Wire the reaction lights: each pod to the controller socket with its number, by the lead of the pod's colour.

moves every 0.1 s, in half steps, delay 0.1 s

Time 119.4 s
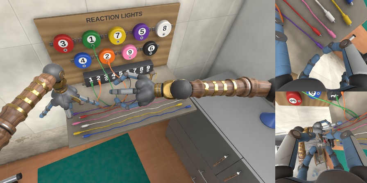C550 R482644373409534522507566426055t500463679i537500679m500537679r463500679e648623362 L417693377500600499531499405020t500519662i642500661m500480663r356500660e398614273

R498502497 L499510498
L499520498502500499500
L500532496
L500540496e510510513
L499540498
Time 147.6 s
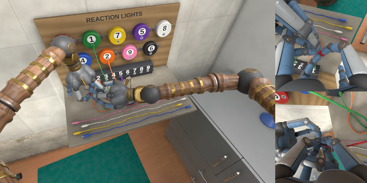C550 R455661379409534522507566426001t500489680i510500680m500510680r489500680e619620371 L447664381519598495477500403011t500515663i617500678m499485663r384500676e401602283

Li516500490r483500491
Li523500484r480500488
Li519500487r482500488
Li512500491r486500490
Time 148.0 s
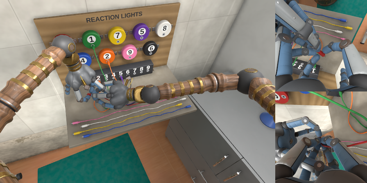C550 R455660379409534522507566426001t500489680i510500680m500510680r489500680e619620371 L447664381519598495477500403020t500519663i631500670m500480663r367500668e401602283

L490498499i508500494r491500493
L482490501i507500494r494500495
L465474504
L451458508i505500495r495500496
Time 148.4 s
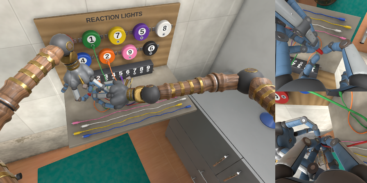C550 R455661379409534522507566426001t500489680i510500680m500510680r489500680e619620371 L444662382519598495477500403020t500519663i638500664m500480663r358500661e401602283

L441442507i504500496
L442434500501498502500r497500497e499450514
R501506502499506498500 L442444476500492504500i505500496e488454491
R504512507499512494500 L443462450500486507500e478470467
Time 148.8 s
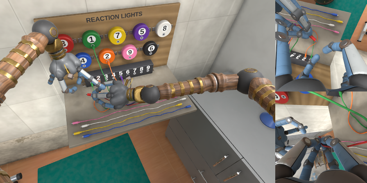C550 R455661380409534523506566425001t500489680i510500680m500510680r489500680e619620371 L432649383518598496479500402020t500519663i637500665m500480663r354500657e399595283

R506520510498520492500 L444482426499480510500e471486447
R507526516497530490500 L446496409498476513500i505500496e467488433
R510530520497534490500m500488493r511500494 L447502403500474512500i505500496e467494422
R511534522498536492500t500509495i486500492m500487492r513500493 L447502403500474512500i504500496e472494421
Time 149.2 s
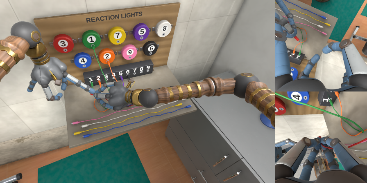C550 R457665383415539535499565424001t500489680i510500680m500510680r489500680e616625369 L422645369511599498492498400020t500519663i642500661m500480663r354500657e391591268

R513534525499538494500t500510494i484500491m500485491r514500492 L450504409500474512500e478492427
R513534525501538497500 L454502415500476512500i503500497e484492438
R512534523502538499500 L466502434500484507500e490490455
R510534524505538501500 L478502459500490504500
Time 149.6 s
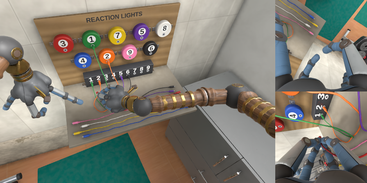C550 R460673390430543557479564426001t500489680i510500680m499510680r489500680e610636364 L409645348501600501514500401020t500519663i643500660m500480663r354500657e385591247

R510536524507538503500 L489502481
R510536524508538505500
R509536527510536506500
R504536530511534507500
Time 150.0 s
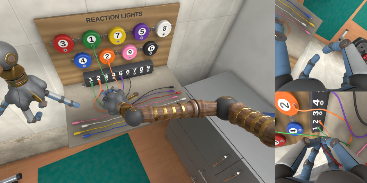C550 R463679396445540573461565435001t500489680i510500680m499510680r489500680e602648356 L407645345500600501517501401020t500519663i644500660m500480663r354500657e384591242

R495534543509532507500
R485532558507528503500
R483532566504522502500
R487530568503514501500
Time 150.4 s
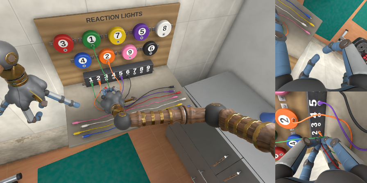C550 R463686406462534586445567450001t500489680i510500680m499510680r489500680e591654350 L408645345500600501516501401020t500519663i644500660m500480663r354500657e384591242

R494526564
R499520557
R498512543
R494508529500500500500
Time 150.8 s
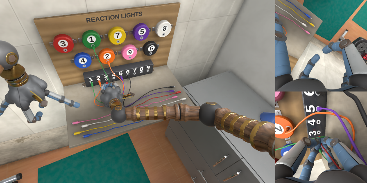C550 R462691422468532589441567455001t500489680i510500680m499510680r489500680e585652350 L408645345500600501516501401020t500519663i644500660m500480663r354500657e384591242

R495504512t500509495i486500492m501487493r513500493
R497502502t500508496i488500493m501488494r511500494
hold
hold
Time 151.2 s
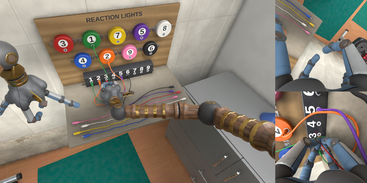C550 R461692424468532589441567454001t500489680i510500680m499510680r489500680e584651350 L407645345500600501516501401020t500519663i644500660m500480663r354500657e384591242

R498502501
R499502505
R498502508
R499502510
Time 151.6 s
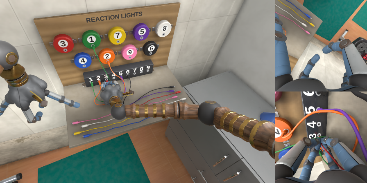C550 R461692425468532589441567454001t500489680i510500680m499510680r489500680e583651351 L408645345500600501516501401020t500519663i644500660m500480663r354500657e384591242

R498502508
R496502509
R497506507
R499510505
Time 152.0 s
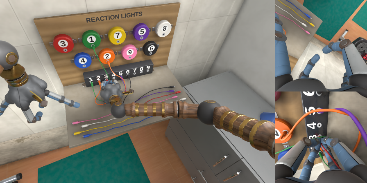C550 R461692428468532589441567454001t500489680i510500680m499510680r489500680e583651351 L408645345500600501516501401020t500519663i644500660m500480663r354500657e384591242

R499510505t500509495i486500492m501487492r513500493
R499510505t500510494i484500491m501485491r514500492
hold
R500506504498502501500
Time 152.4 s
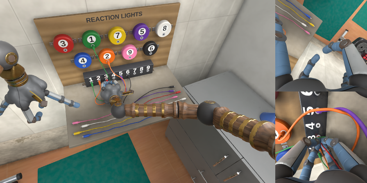C550 R461694428468532589442567454001t500489680i510500680m499511680r489500680e582651351 L408645345500600501516501401020t500519663i644500660m500480663r354500657e384591242

hold
hold
R500502507
R497502511
R498502515
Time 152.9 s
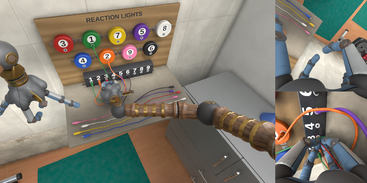C550 R461694428468533589441566454001t500489679i510500680m500511680r489500680e582651350 L408645345500600501516501401020t500519663i644500660m500480663r354500657e384591242

R497502518
R496502516
hold
R498502513
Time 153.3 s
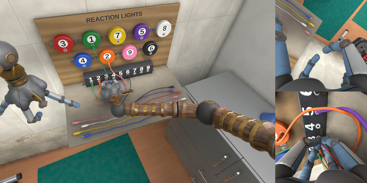C550 R460694429468533589441566454001t500490679i510501680m500511680r489500679e581650351 L408645345500600501516501401020t500519663i644500660m500480663r354500657e384591242

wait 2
R499502510t500508496i487499492m500487492r512500493
R500502507t500499498i497499496m500497496r502500497
R499502503t500489500i509499498m500509498r491500499
R499500498t500485501i513499499m500512499r487500500e513496506
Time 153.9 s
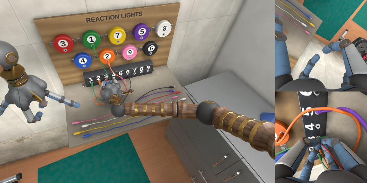C550 R461694429468533589441566454003t500489678i511501679m500512679r489500679e582651351 L407645345500600501516501401020t500519663i644500660m500480663r354500657e384591242

R499500494t500487501i515500500m500513500r486499501
Rt500491501i514501502m500508501r491499501
R502498487t500494500i512502502m500503501r497500501
R505492481t500492500i513503502m500503500r498500500
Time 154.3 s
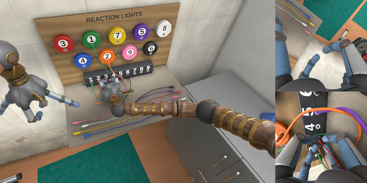C550 R461694429468533589441566454029t500476678i522498677m500524679r475500679e582650351 L408645345500600501516501401020t500519663i644500660m500480663r354500657e384591242

R507486473t500488500i517503502m500508500r493500500
R511478463500498500500t500483500i521503501m500513500r488500500
R513468451500496500500t500485499i519503500
R511460436500494500500t500490500
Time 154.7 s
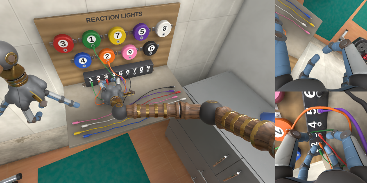C550 R463690422467533588442567453053t500460678i540500678m500533679r467500679e585651351 L407645345500600501516501401020t500519663i644500660m500480663r354500657e384591242

R499454424500492500500t500495500i506501500m500499500r502500500
R489452418500490500500t500505500i492499499m500492498r508500498e529500506
R484450419499488498500t500510498i484498497m500488496r512500495
R489446423498488497500t500502501i498499501m500503500r496500500
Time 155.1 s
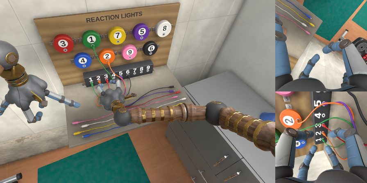C550 R463681408462533586444566450060t500455678i547501678m500534678r467500679e591652351 L408645345500600501516501401020t500519663i644500660m500480663r354500657e384591242

R505440434491484493500t500501502i499499502
R519434447486480492500t500501502i500500502
R528436460483480491500t500504500
R527448470485482490500t500502499i496500499m500497499r503500499
